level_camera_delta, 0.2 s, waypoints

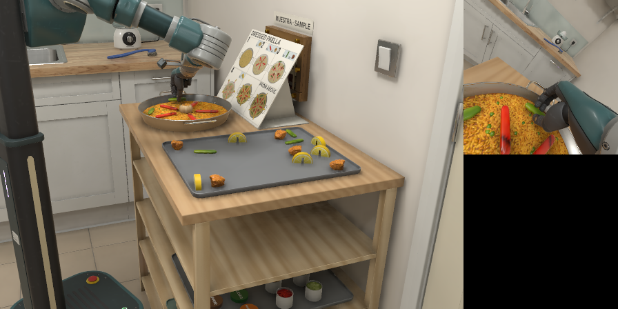R -191 469 1695, -9 98 19, -37 -21 91, 12, tips 15 33 125, 23 61 125, 6 59 126, -10 41 60, -21 40 54. Base. Camera 519, 0 38 93, 100 -1 0

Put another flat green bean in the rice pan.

R500507500500500500488t499505498i501499499m500497499r500500500l500500499 B500500500
